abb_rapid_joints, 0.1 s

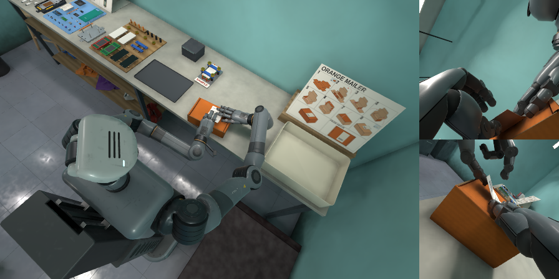R joints 58 30 -43 49 112 -73 -88, 656 -75 822, 6 32 -95, -14 94 31, 31, tips 58 103 74, 34 146 92, 6 156 97, -22 143 99. L joints 41 22 -81 90 -53 -99 104, 564 1 911, 85 27 -46, -44 -14 -89, 24, tips 17 -24 123, 25 -65 124, 6 -65 124, -13 -41 63. Torso joints 615. Base. Camera 56 -239 1775, 41 19 -89, 58 -81 10
T_ROB_R: MoveAbsJ [58.2,29.7,-43.4,49.0,112.2,-73.3,-87.9], vmax, fine, tool0;
T_ROB_R: g_MoveTo 31.1;
T_ROB_R: Set_thumb [58.0,103.2,74.3];
T_ROB_R: Set_index [33.7,145.7,91.9];
T_ROB_R: Set_middle [5.6,155.9,97.4];
T_ROB_R: Set_ring [-21.7,143.2,98.6];
T_ROB_L: MoveAbsJ [41.0,22.4,-80.9,90.1,-53.1,-99.1,103.5], vmax, fine, tool0;
T_ROB_L: g_MoveTo 24.2;
T_ROB_L: Set_thumb [16.5,-24.4,122.9];
T_ROB_L: Set_index [25.1,-64.9,124.5];
T_ROB_L: Set_middle [5.6,-65.2,124.0];
T_ROB_L: Set_ring [-13.2,-40.8,62.7];
Set_torso [615.2];
Set_base [0.0,0.0,0.0];

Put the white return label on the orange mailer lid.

T_ROB_R: MoveAbsJ [58.4,29.4,-46.2,49.3,108.9,-71.9,-86.8], vmax, fine, tool0;
T_ROB_R: g_MoveTo 16.4;
T_ROB_R: Set_thumb [59.2,102.9,74.6];
T_ROB_R: Set_index [31.7,133.2,105.2];
T_ROB_R: Set_middle [5.6,138.4,114.4];
T_ROB_R: Set_ring [-21.8,143.3,97.5];
T_ROB_L: MoveAbsJ [40.5,22.3,-81.2,90.9,-53.6,-99.8,103.0], vmax, fine, tool0;
T_ROB_L: g_MoveTo 32.4;
T_ROB_L: Set_thumb [16.6,-19.3,122.2];
T_ROB_L: Set_index [25.7,-67.4,124.5];
T_ROB_L: Set_middle [5.6,-67.6,124.0];
T_ROB_L: Set_ring [-13.3,-40.3,65.7];
Set_torso [614.3];
